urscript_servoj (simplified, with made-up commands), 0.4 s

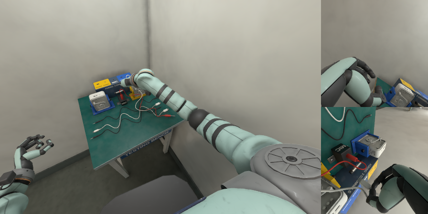R joints 52 19 -27 77 48 -53 -56, 684 -61 962, 85 -14 -50, 11 99 -9, 0, tips 14 32 91, 16 46 92, 6 38 53. L joints -12 17 8 130 41 -36 81, 440 279 970, 70 -69 -19, -71 -70 -4, 12, tips 14 -22 91, 15 -56 92, 5 -36 62. Torso joints 264. Base. Head -21 45. Camera 121 -29 1387, 58 -26 -77, -36 -93 4
right: servoj([0.9130, 0.3351, -0.4626, 1.3412, 0.8375, -0.9257, -0.9776])
right: rq_move(255)
right: set_thumb([0.014, 0.032, 0.091])
right: set_index([0.016, 0.046, 0.092])
right: set_middle([0.006, 0.038, 0.053])
left: servoj([-0.2148, 0.2971, 0.1475, 2.2775, 0.7154, -0.6235, 1.4159])
left: rq_move(218)
left: set_thumb([0.014, -0.022, 0.091])
left: set_index([0.015, -0.056, 0.092])
left: set_middle([0.005, -0.036, 0.062])
set_torso([0.264])
set_base([0.000, 0.000, 0.0000])
set_head([-0.3715, 0.7806])

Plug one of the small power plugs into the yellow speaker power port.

right: servoj([0.8945, 0.3593, -0.3437, 1.2479, 1.0057, -0.7510, -1.4430])
right: set_thumb([0.016, 0.042, 0.085])
right: set_index([0.017, 0.036, 0.085])
right: set_middle([0.006, 0.038, 0.052])
left: servoj([-0.2157, 0.2969, 0.1469, 2.2765, 0.7150, -0.6219, 1.4148])
